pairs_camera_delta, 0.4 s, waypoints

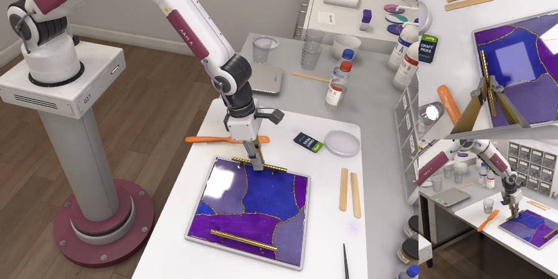R 133 62 911, 30 74 60, -28 67 -69, 8. Camera 721, 2 -71 -70

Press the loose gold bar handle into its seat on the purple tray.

position x=+0 y=+0 z=+0 rotation rx=+0.1 ry=-0.2 rz=+0.3 grip=+40
